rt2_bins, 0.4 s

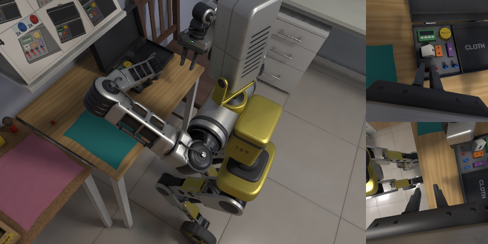R 271 -165 132, 1 34 -94, 100 -2 0, 32. L 433 -41 44, 50 -19 -85, -36 -93 0, 13. Base. Camera -42 586 939, 20 -52 -83, -87 -48 9

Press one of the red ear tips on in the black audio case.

0 128 128 128 128 128 128 181 128 127 123 128 128 128 239 128 128 128
